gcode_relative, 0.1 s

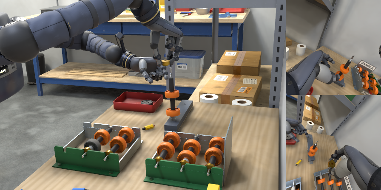R 670 -49 266, 0 0 -100, 75 66 0, 20, tips 15 27 124, 24 61 126, 6 62 125, -10 43 56, -22 42 51. L 614 147 151, 45 -78 -44, -88 -46 -10, 25, tips 15 -20 126, 16 -77 127, 6 -43 82, -10 -40 66, -21 -39 59. Base. Camera 805 -1070 523, -19 92 -33, 98 18 -4

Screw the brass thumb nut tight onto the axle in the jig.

T1 G91 G1 X0.0 Y0.0 Z0.0 A0.0 B0.0 C0.0 S5.2
T2 G91 G1 X0.0 Y0.0 Z0.0 A0.0 B0.0 C0.0 S86.5
T2 M100 (thumb) -0.3 7.7 -2.0
T2 M100 (index) 0.2 -3.9 -1.4
T2 M100 (middle) 0.9 -21.9 7.1
